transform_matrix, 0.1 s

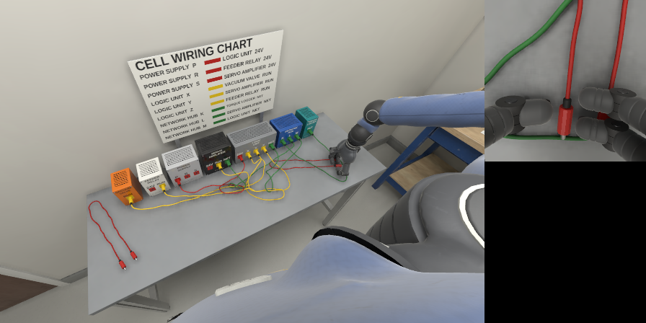R 474 -731 5, 10 -5 -99, 92 -37 11, 21, tips 0 -23 159, 15 21 160, -15 21 159. Base. Head -26 52. Camera 120 -42 830, 56 -27 -79, -44 -90 0
matrix: 0.369 0.924 0.101 0.474 0.929 -0.366 -0.050 -0.731 -0.009 0.113 -0.994 0.005; gripper: 0.021; thumb: 0.000 -0.023 0.159; index: 0.015 0.021 0.160; middle: -0.015 0.021 0.159
base: 0.000 0.000 0.000
head: -0.451 0.899

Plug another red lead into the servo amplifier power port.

matrix: 0.369 0.925 0.092 0.474 0.929 -0.367 -0.042 -0.731 -0.005 0.101 -0.995 0.005; gripper: 0.012; thumb: 0.000 -0.018 0.158; index: 0.015 0.017 0.160; middle: -0.015 0.017 0.160
head: -0.452 0.899
